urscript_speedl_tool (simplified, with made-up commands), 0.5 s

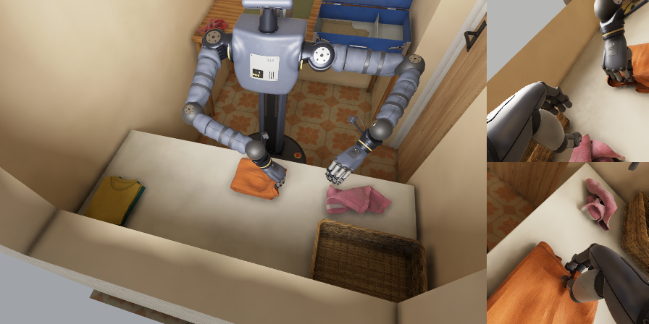R 70 1073 638, -16 99 5, 95 16 -27, 0, tips 17 49 119, 21 62 126, 4 55 123, -13 54 122, -27 56 109. L 293 929 570, -22 97 -14, 80 26 54, 46, tips 15 -16 124, 21 -77 125, 4 -77 125, -13 -78 122, -28 -80 110. Base. Camera 1110, -5 82 56, 100 6 0

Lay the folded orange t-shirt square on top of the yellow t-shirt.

right: speedl(in_tool([0.000, 0.003, 0.007, 0.02, 0.00, 0.00]), a=5)
right: rq_move(255)
right: set_thumb([0.000, 0.000, 0.000])
right: set_index([0.000, 0.000, 0.000])
right: set_middle([0.000, 0.000, 0.000])
right: set_ring([0.000, 0.000, 0.000])
right: set_little([0.000, 0.000, 0.000])
left: speedl(in_tool([0.000, 0.000, 0.000, 0.00, 0.00, 0.00]), a=5)
left: rq_move(132)
left: set_thumb([0.000, 0.000, 0.000])
left: set_index([0.000, 0.000, 0.000])
left: set_middle([0.000, 0.000, 0.000])
left: set_ring([0.000, 0.000, 0.000])
left: set_little([0.000, 0.000, 0.000])
set_base([0.000, 0.000, 0.000])
